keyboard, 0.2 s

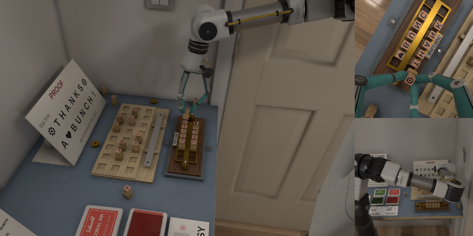R 55 604 772, -12 99 -13, -99 -10 11, 9, tips 0 -19 201, 5 4 200, -6 4 199. Base. Camera 691, 3 64 77, 100 -5 0

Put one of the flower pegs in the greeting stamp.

> f9 w1 x9
